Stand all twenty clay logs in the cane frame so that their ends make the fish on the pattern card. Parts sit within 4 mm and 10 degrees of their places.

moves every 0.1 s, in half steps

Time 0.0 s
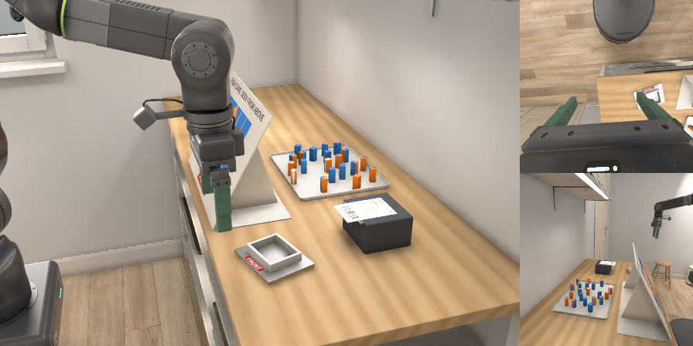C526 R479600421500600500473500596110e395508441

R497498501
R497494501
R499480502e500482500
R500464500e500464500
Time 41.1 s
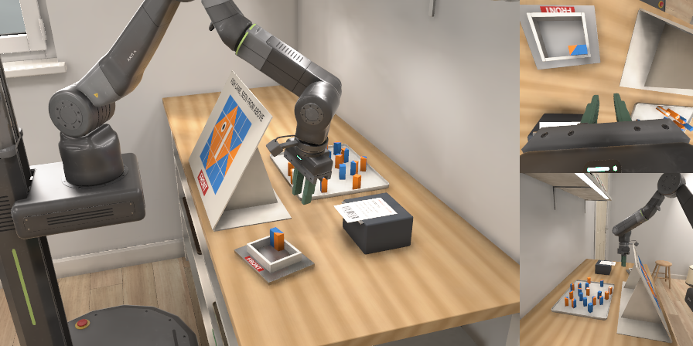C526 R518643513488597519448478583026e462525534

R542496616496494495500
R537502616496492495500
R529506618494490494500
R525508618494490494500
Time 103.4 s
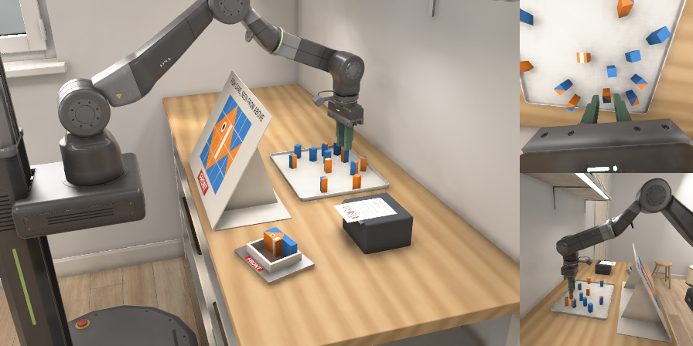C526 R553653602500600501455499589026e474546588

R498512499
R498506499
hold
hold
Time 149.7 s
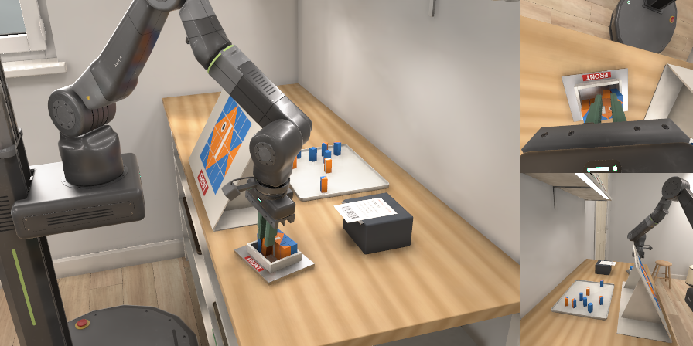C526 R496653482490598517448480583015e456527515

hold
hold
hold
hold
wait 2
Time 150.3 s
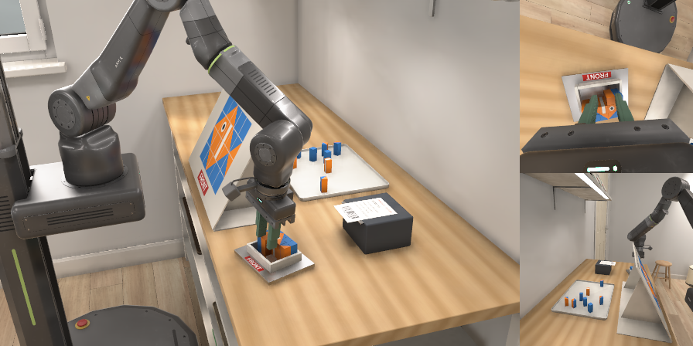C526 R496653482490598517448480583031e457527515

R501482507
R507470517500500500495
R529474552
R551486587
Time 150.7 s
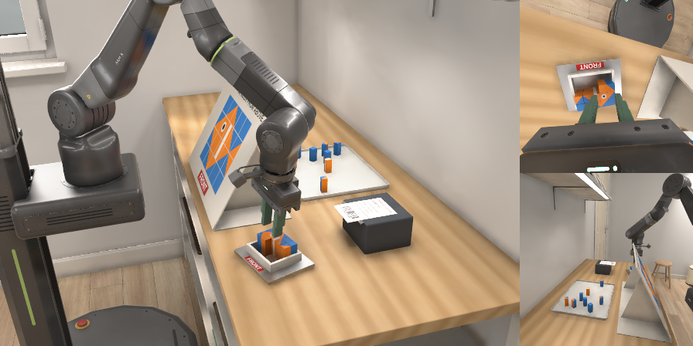C526 R501649489490598517448480583031e456525519

R563492607
R562492611
R559494614
R555496616
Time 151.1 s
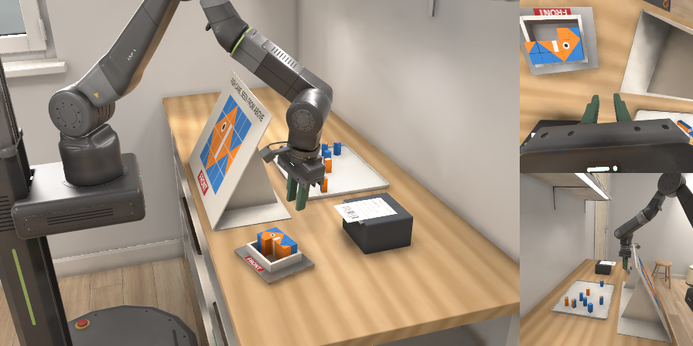C526 R513647510490598517448480583026e461525533

R552496617
R551496619
R547498619498502499500
R545498618497506496500
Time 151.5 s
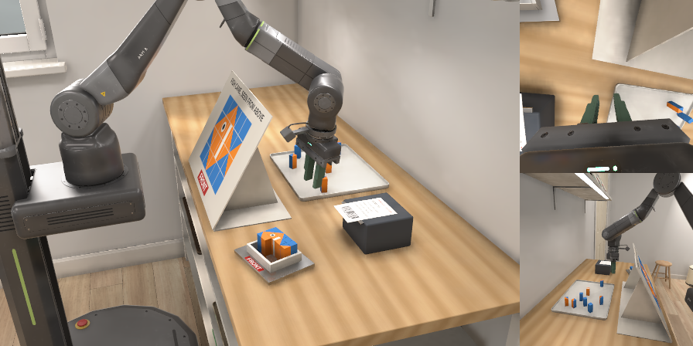C526 R526647539490598516449481584026e465526548

R542498619494510494500
R539498621490514493500
R536500622488516493500
R531500619488516493500
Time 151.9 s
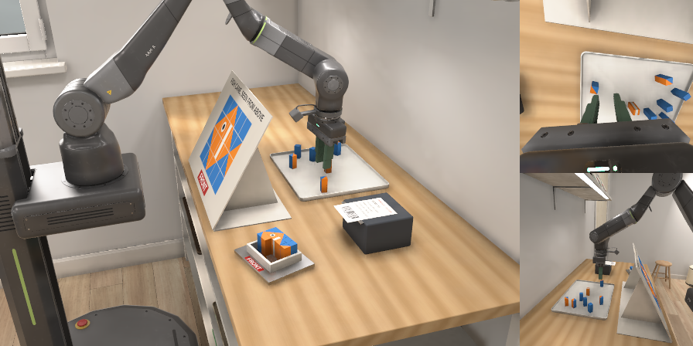C526 R535647566495600509457490590026e467528564

R525500609488516493500
R517500594489516494500
R511500568492512493500
R507498542496508495500
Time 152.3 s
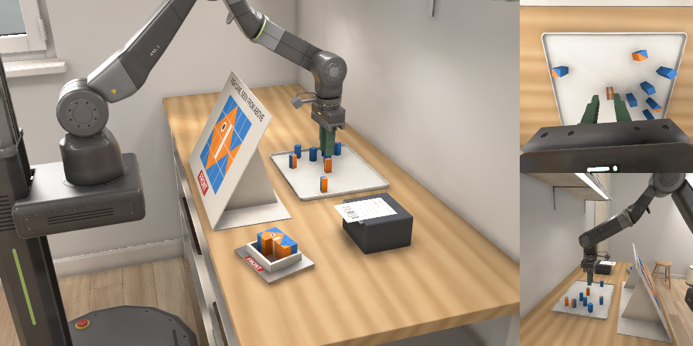C526 R538648584500600501467499594026e466531577

R501498519498504499500
hold
hold
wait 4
R499498497
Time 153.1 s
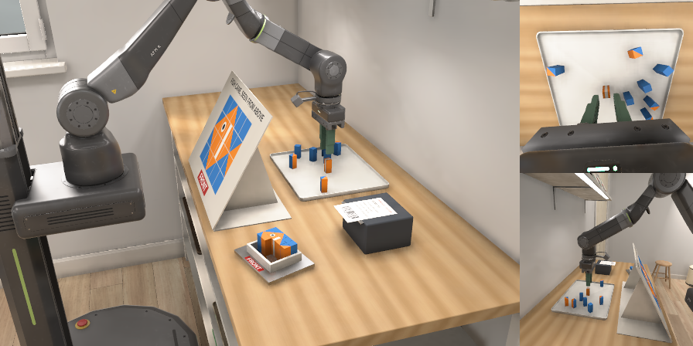C526 R539648585500600501468499595026e466531579

hold
hold
hold
R497514501498500499500
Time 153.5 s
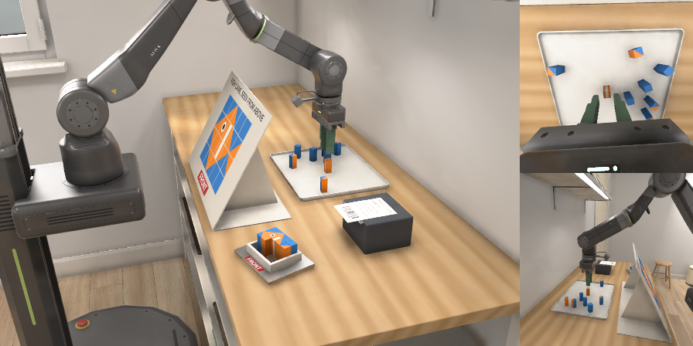C526 R539648585500600501468499595026e466531578

R497530501
R497532501
R498522499
R498512499
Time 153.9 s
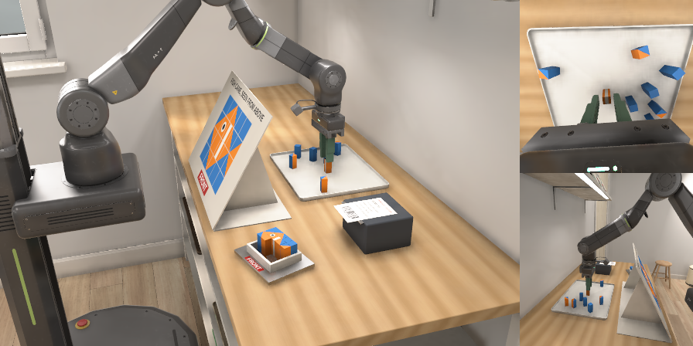C526 R539654585500600500468500595026e468534580

R497504501
R497500501
hold
R498498499500500500487
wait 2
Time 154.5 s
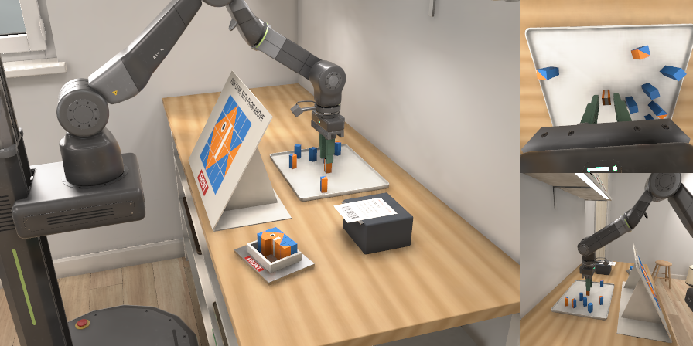C526 R539654585500600500468500595026e469535580

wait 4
R498500499500500500497
hold
hold
R498478499
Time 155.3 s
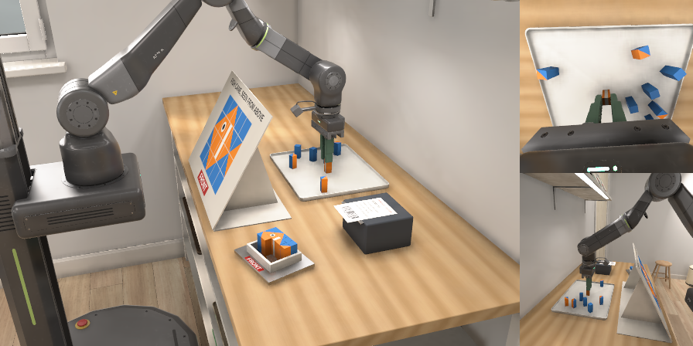C526 R539654585500600500468500595015e469535580

R498456495500498500500
R497436471503498499500
R495428443504496502500
R493434412504494502500
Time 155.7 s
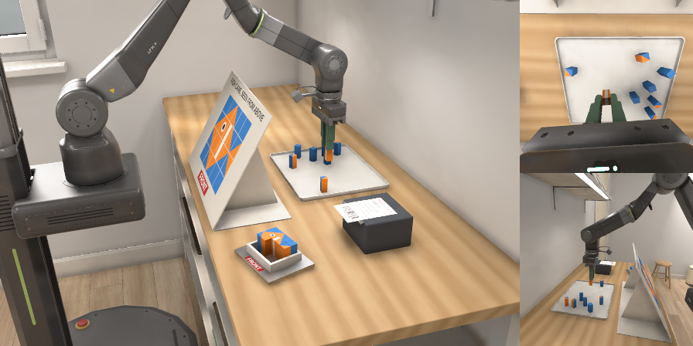C526 R538640577500600502465498594015e464528574

R491448391505494503500
R484458380507492504500
R479464379508490502500
R472472380507490504500
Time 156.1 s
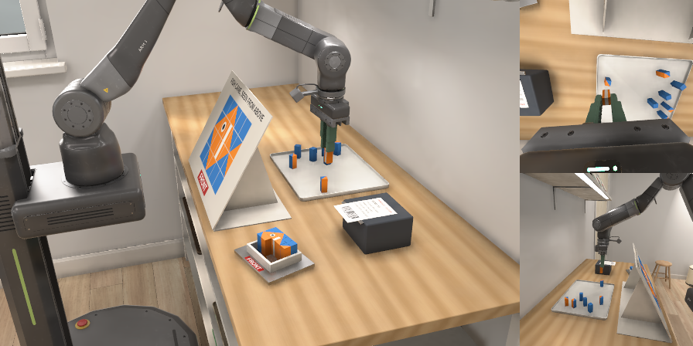C526 R535633554498600507460493591015e460521560

R464480378507490504500
R458488381507490504500
R452494383507490504500
R447502385507490504500
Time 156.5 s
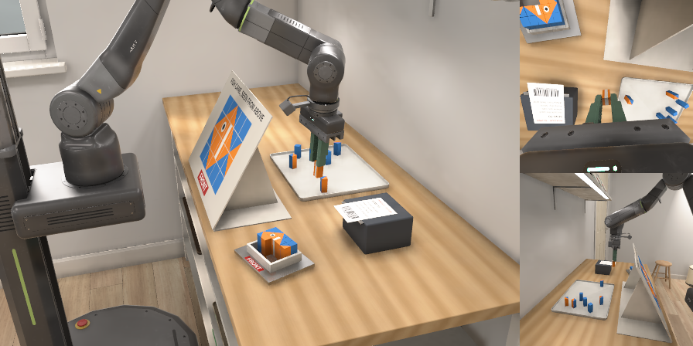C526 R526630524494599513453486587015e458519545

R441508386506492506500
R438514389504492505500
R437520390504494502500
R436524392502496501500
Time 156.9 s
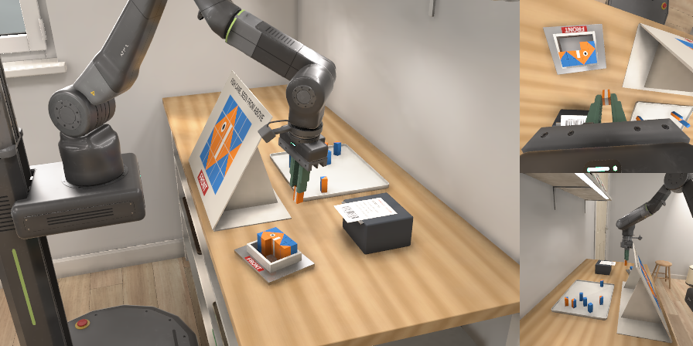C526 R512634500491598517449481584015e455520531

R436526397501496503500
R439528408
R447526421
R462518445
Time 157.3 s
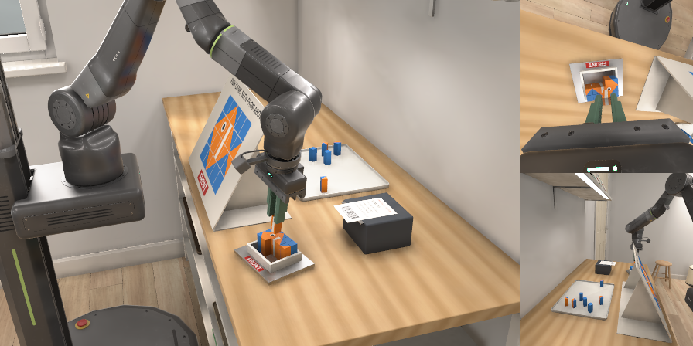C526 R500640481490598517448480583015e453522519

R475510466
R488504484
R496502495
hold
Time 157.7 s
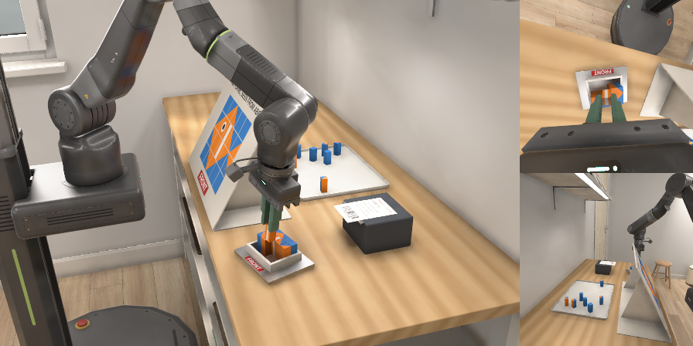C526 R498641477490598517448480583015e453523516

hold
hold
hold
R498496504
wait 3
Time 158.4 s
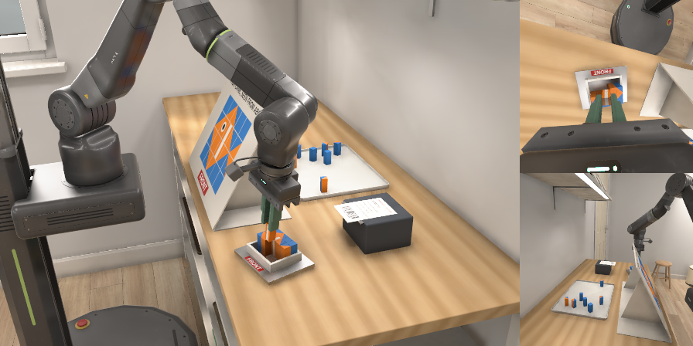C526 R498641478490598517448480583015e453523516

R496514503
R496528503
R498534504
R498534504
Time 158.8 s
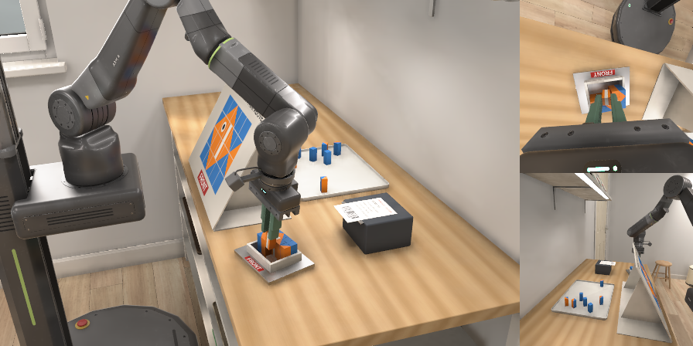C526 R498647478490598517448480583015e455525515

R497532505
R499528506
R500516504
hold
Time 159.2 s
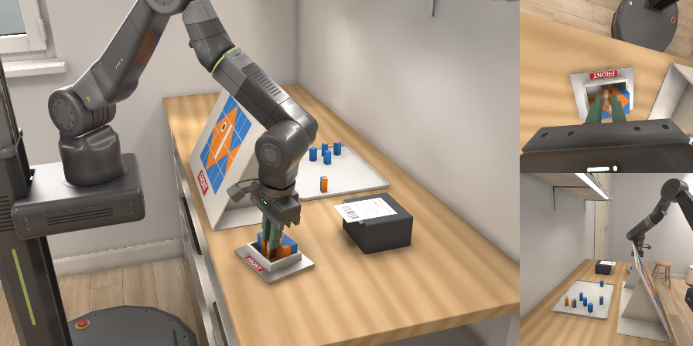C526 R499652479490598517448480583015e457528514

hold
hold
R497500501
R498502499501500498516
hold
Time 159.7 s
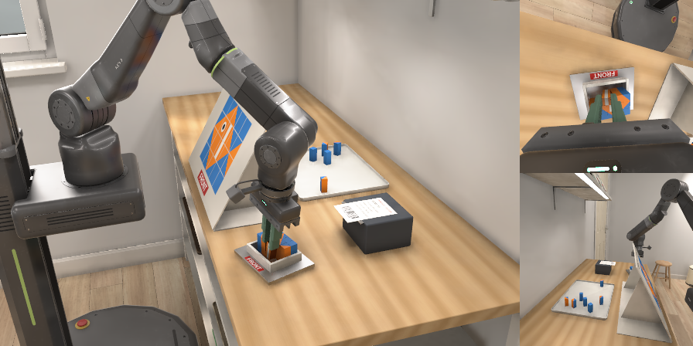C526 R498653478490598517448480583015e457529514

hold
R499500502
hold
hold
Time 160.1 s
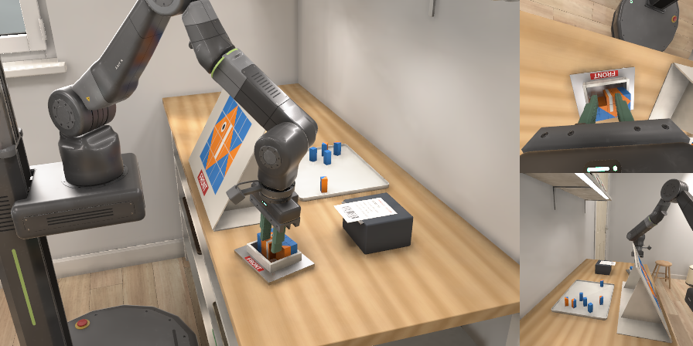C526 R499653478490598517448480583031e457529513

hold
R501482507
R506470519500500500495
R521474557
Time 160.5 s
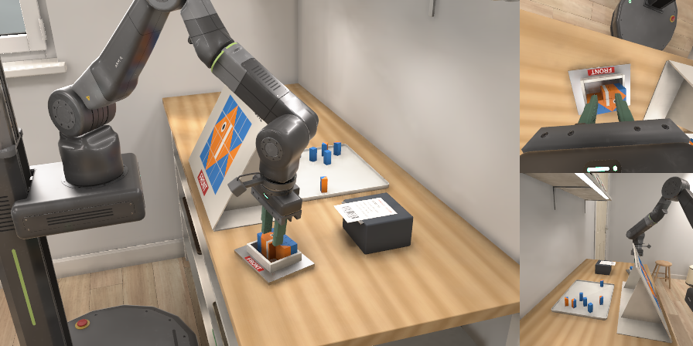C526 R500649481490598517448480583031e457527515

R538486593498498499500
R547492614498494499500
R545492618498490499500
R545492618497486496500
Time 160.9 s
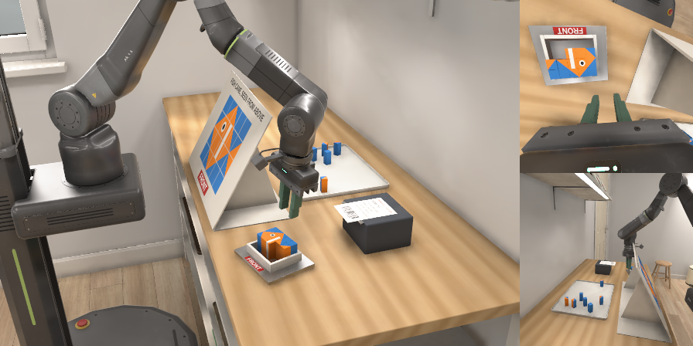C526 R510648506490598515443482580026e460524529

R544494620496480495500
R542496620494474494500
R542496620494472494500
R539496621495470493500
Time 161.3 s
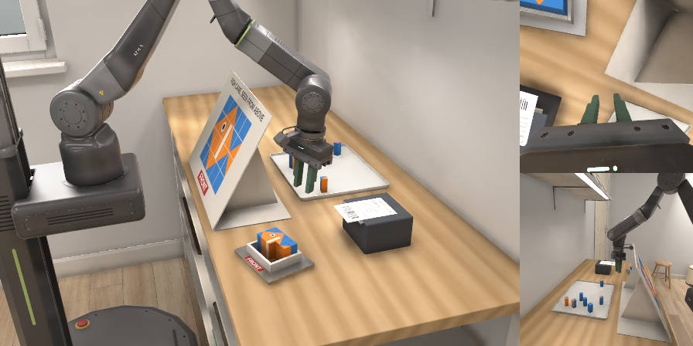C526 R520647532491599508428488568026e462523546

R536496622495468493500
R534498621495468493500
R533500623496470491500
R532500625498472492500
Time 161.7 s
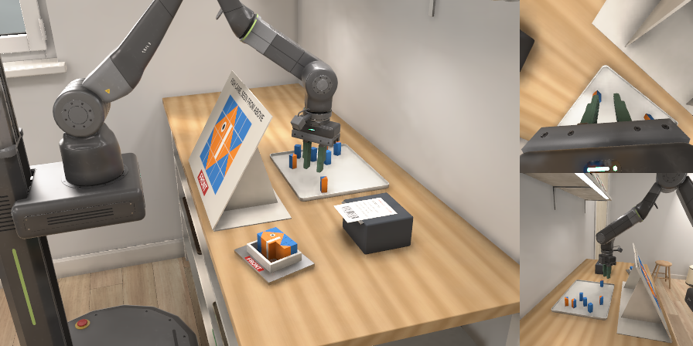C526 R528647559496600503413495550026e463524562

R531498624498474492500
R528500624497478494500
R527500626498482495500
R527500626500488496500
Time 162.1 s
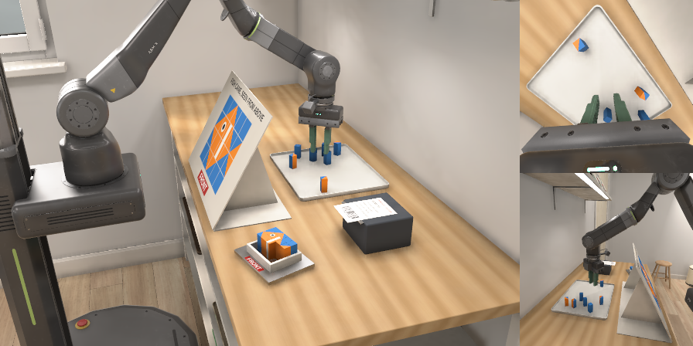C526 R534647586499600500407499536026e464528578

R524500623501494498500
R521500612
R518500596
R513500568
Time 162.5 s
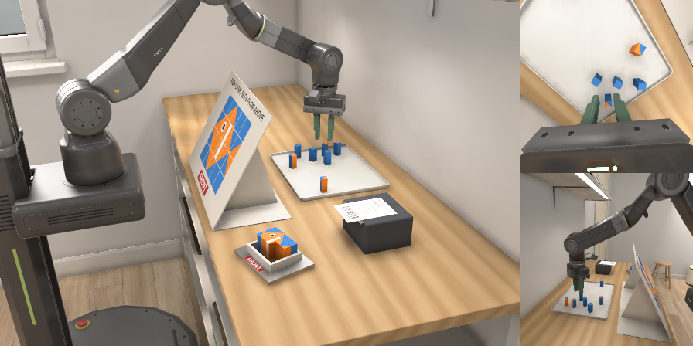C526 R539647607499600500406499534026e465535590

R508500543
R504500518
R500498504
hold
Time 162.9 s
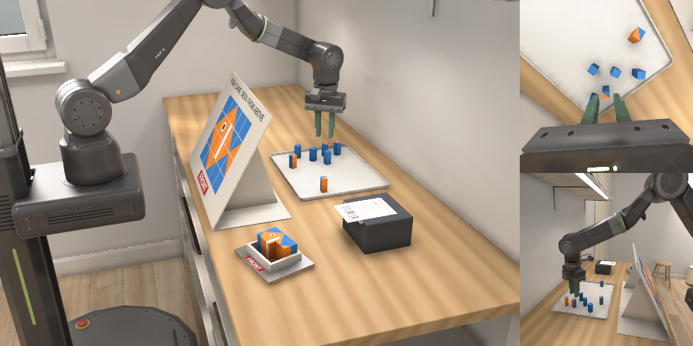C526 R540648613500600500406499534026e465538593

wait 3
R499498497
hold
R499498497
hold
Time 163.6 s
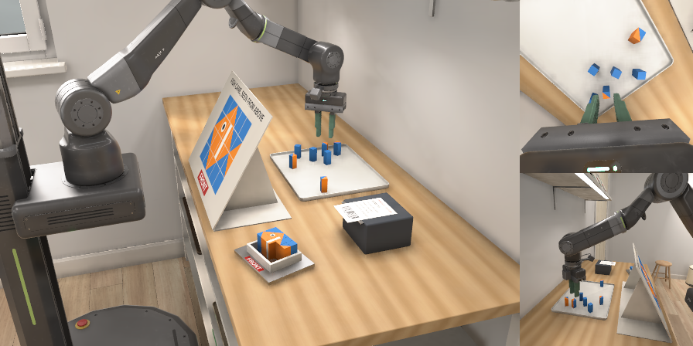C526 R540648613500600501406499534026e465537593

hold
hold
R498514499
R498528499
R498530499
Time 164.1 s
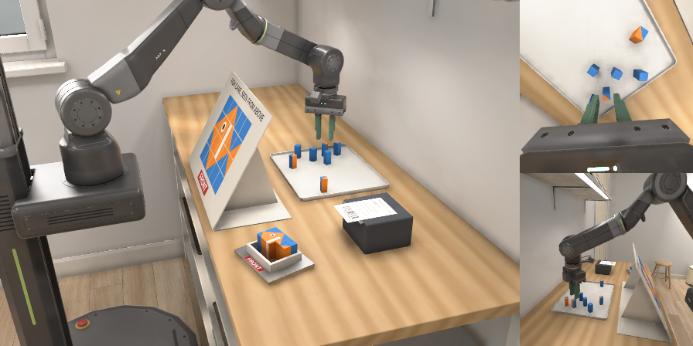C526 R540650613500600501406500534026e466539594

R498522499
R498512499
R498506499
hold
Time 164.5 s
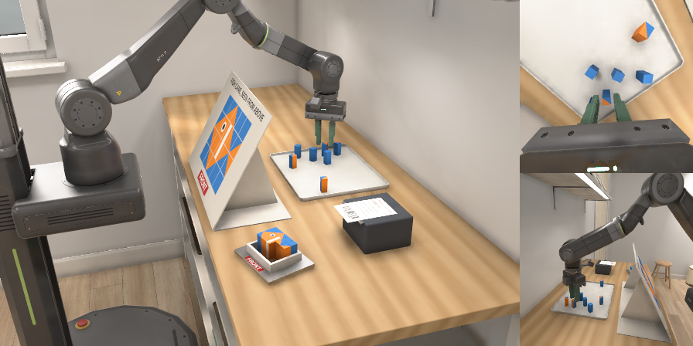C526 R540654613500600501406500534026e467541594

hold
R498498499500500500487
hold
hold
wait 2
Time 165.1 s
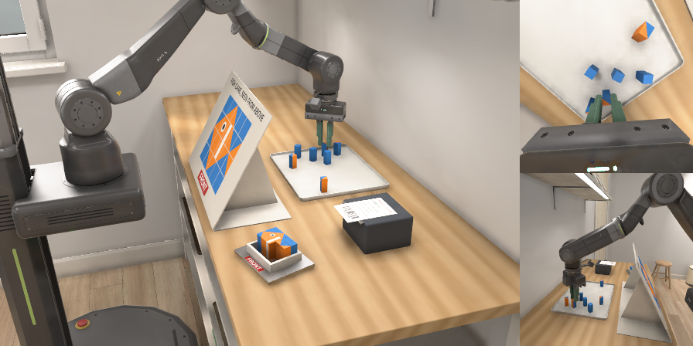C526 R540654613500600500406499534015e468541594

hold
hold
R498498499501500498497
hold
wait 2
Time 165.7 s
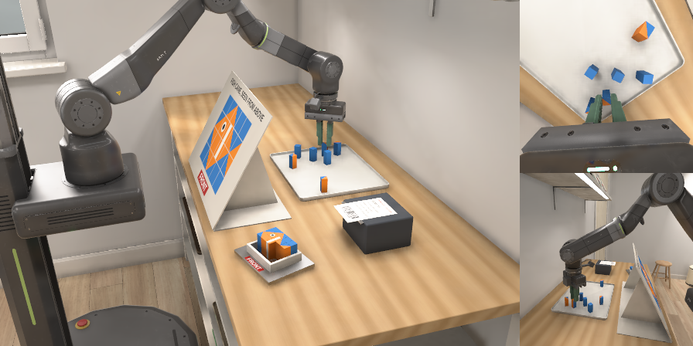C526 R540654613500600501406500534015e467541594

R498480499
R497458496
R497436485498494499500
R498430467497486496500
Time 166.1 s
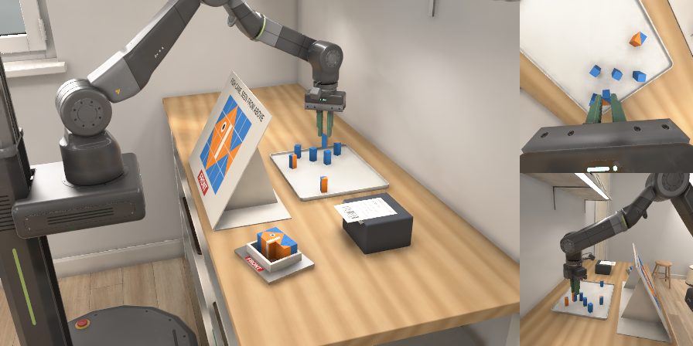C526 R540645611501600500405501531015e465536592

R494450431498476495500
R492478398499470493500
R491492379499464493500
R489494378499460490500
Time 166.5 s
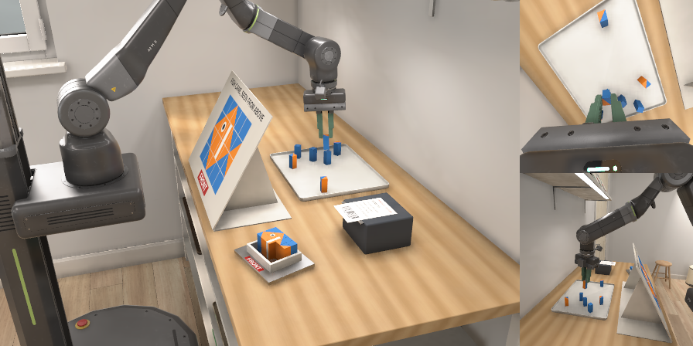C526 R538640589506600501400506507015e461527581

R488494380500456488500
R484494382500454488500
R483494381501456489500
R479494384501458489500
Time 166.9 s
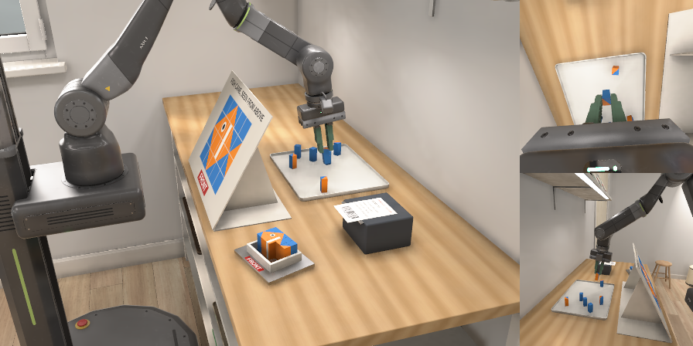C526 R535639563514599505404515475015e458520567

R476496385502460492500
R474496385502464492500
R469496385501470494500
R465494385500476496500
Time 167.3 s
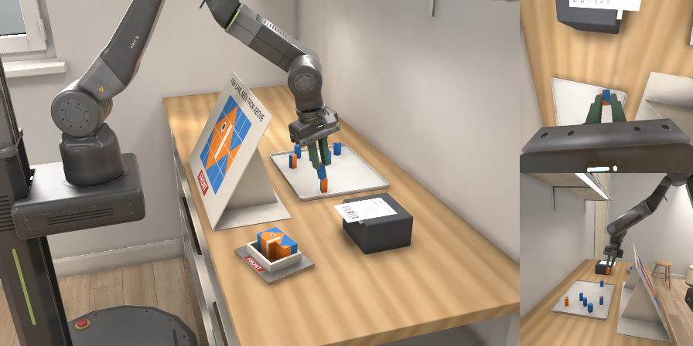C526 R529638538518598511415521452015e455516552

R461498388501486498500
R458498388501494498500
R455498389
R451498389
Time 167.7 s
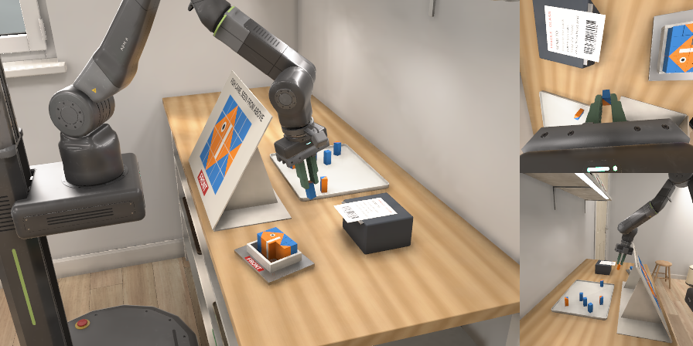C526 R522638516518598512417522448015e452515539

R447500392
R444502394
R443504396
R442506398
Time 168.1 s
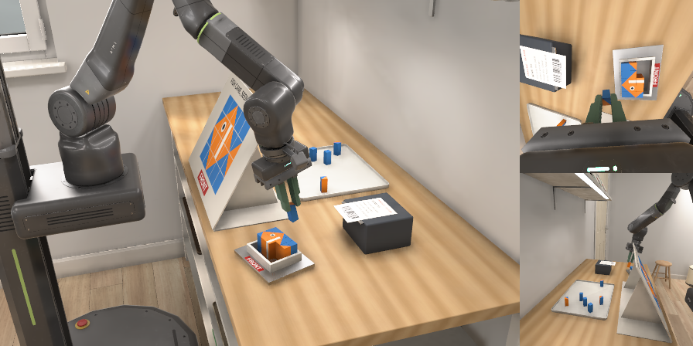C526 R509639490518598512417522449015e448515526

R446508411
R453508427
R467506448
R477504467
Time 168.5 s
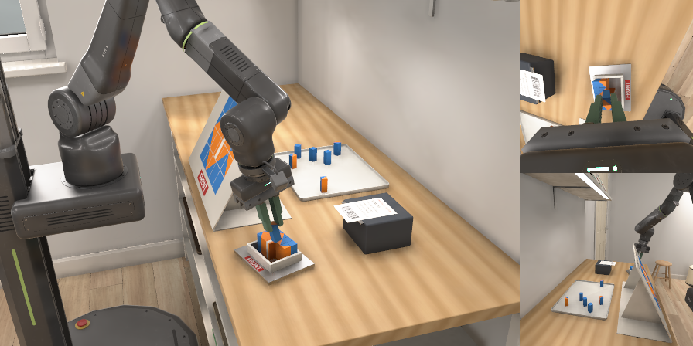C526 R500641475518598512417522449015e445517516

R487502486
hold
hold
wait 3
R498498504
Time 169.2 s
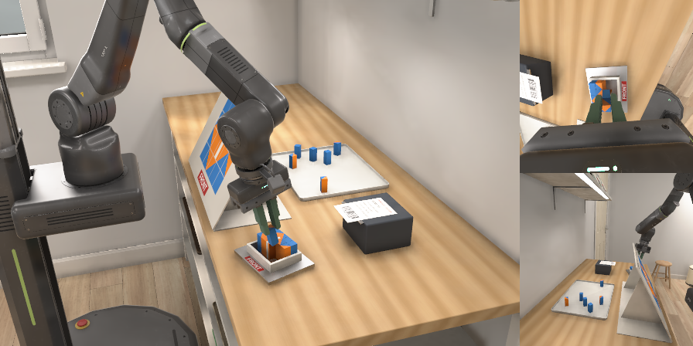C526 R499641474518598512417522449015e445517515

R498498504500498500500
hold
hold
R499512502
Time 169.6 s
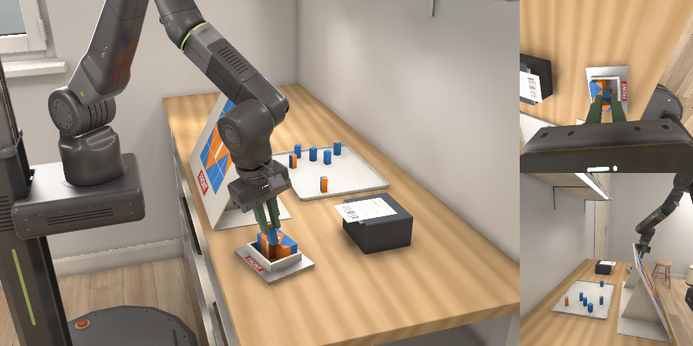C526 R499642474518598512418522448015e445517515

R498526504
R498534504
R499534502498502499500
R500532504
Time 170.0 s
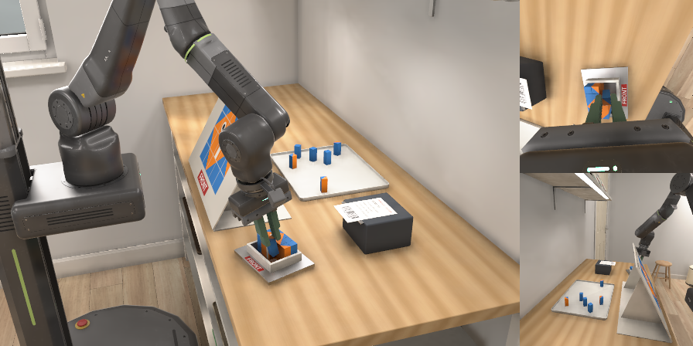C526 R499649475518598512417521448015e448520513

R501528507
R500516504
hold
R499498502
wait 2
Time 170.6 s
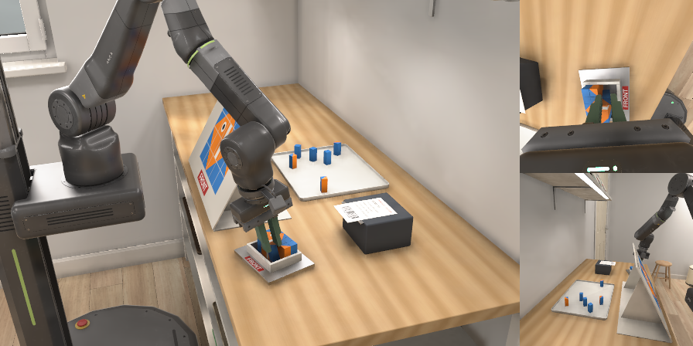C526 R500652475518598512417521448015e450523513

R497500501
R496502500500500500516
hold
hold
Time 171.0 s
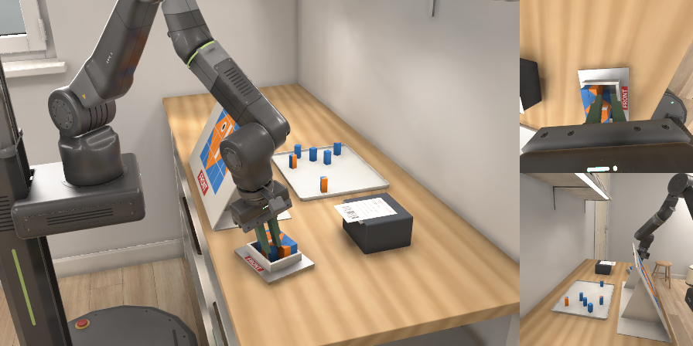C526 R499653475518598512417521448015e450523512

hold
hold
hold
hold
hold
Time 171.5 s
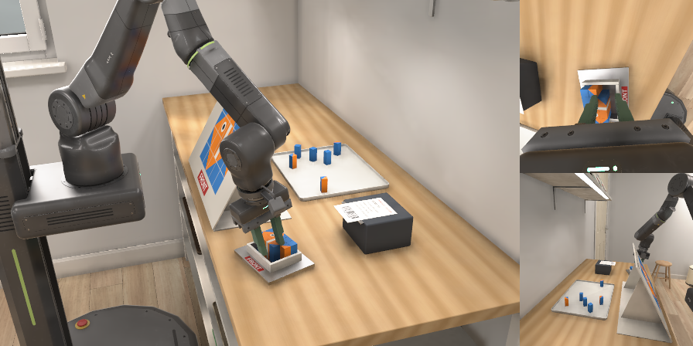C526 R499653475518598512417521448031e450523512

R503482506
R510466515500498500495
R532460545499498502500
R555464575
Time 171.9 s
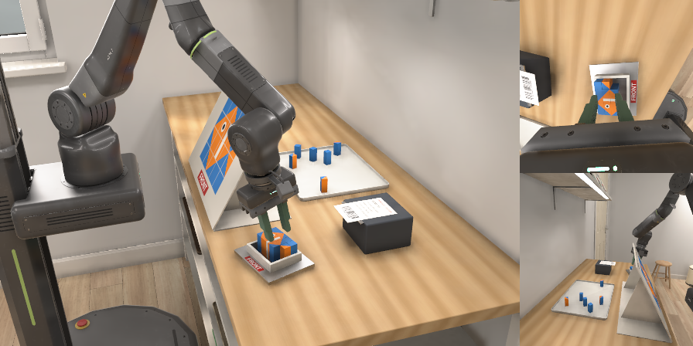C526 R505647482517598511417521448031e449520517

R565468599498498504500
R559472609497498505500
R549478615494498506500
R541484618494498506500
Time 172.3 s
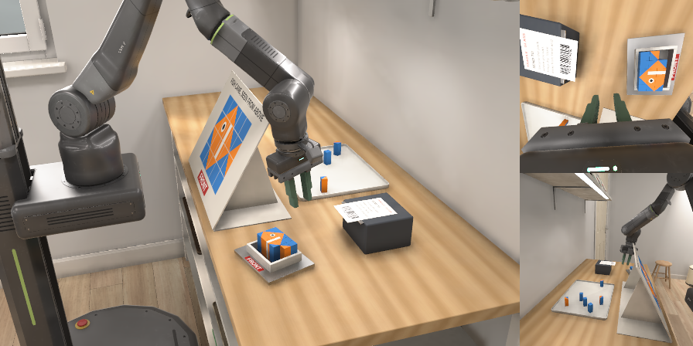C526 R517641506513599508417515446026e453517532

R534490621496498507500
R526494624496496507500
R518498626496496507500
R511502627496498507500
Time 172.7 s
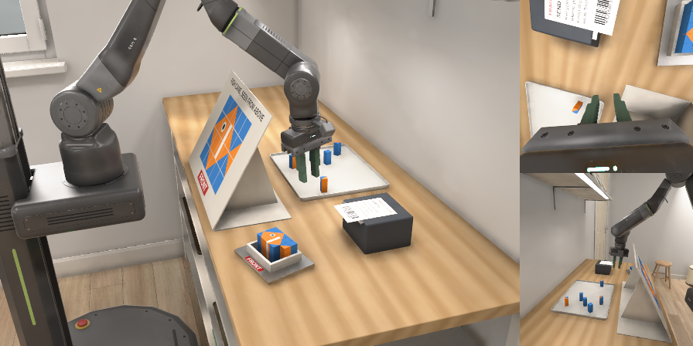C526 R523641533507600505418508444026e455517548

R504508627496498507500
R499510627497496505500
R493512626497496505500
R488512628497498505500
